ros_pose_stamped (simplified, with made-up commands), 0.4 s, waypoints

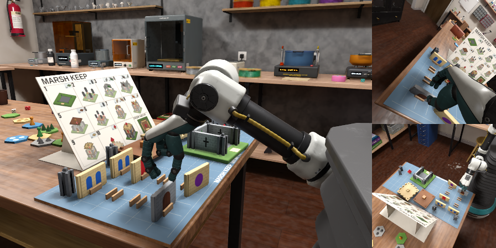R 424 -269 99, 0 0 -100, 99 -17 0, 24, tips 15 27 124, 23 66 125, 7 67 125, -10 40 66, -21 39 59. Base. Camera 224 235 357, 28 -92 -27, -96 -29 0
pose: {position: {x: 0.4237, y: -0.2694, z: 0.0988}, orientation: {x: 0.763, y: 0.646, z: 0.001, w: 0.002}}
gripper: {position: 0.0240}
thumb: {thumb_x: 0.0147, thumb_y: 0.0273, thumb_z: 0.1242}
index: {index_x: 0.0232, index_y: 0.0660, index_z: 0.1249}
middle: {middle_x: 0.0066, middle_y: 0.0666, middle_z: 0.1251}
ring: {ring_x: -0.0097, ring_y: 0.0400, ring_z: 0.0658}
little: {little_x: -0.0214, little_y: 0.0388, little_z: 0.0595}
base: {forward: 0.0000, left: 0.0000, turn_left: 0.000}

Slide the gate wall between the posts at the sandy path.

pose: {position: {x: 0.4235, y: -0.2681, z: 0.0612}, orientation: {x: 0.760, y: 0.649, z: 0.001, w: 0.000}}
thumb: {thumb_x: 0.0144, thumb_y: 0.0273, thumb_z: 0.1238}
index: {index_x: 0.0232, index_y: 0.0662, index_z: 0.1247}
middle: {middle_x: 0.0066, middle_y: 0.0667, middle_z: 0.1248}
ring: {ring_x: -0.0099, ring_y: 0.0399, ring_z: 0.0650}
little: {little_x: -0.0210, little_y: 0.0392, little_z: 0.0595}
base: {forward: 0.0000, left: -0.0001, turn_left: 0.000}
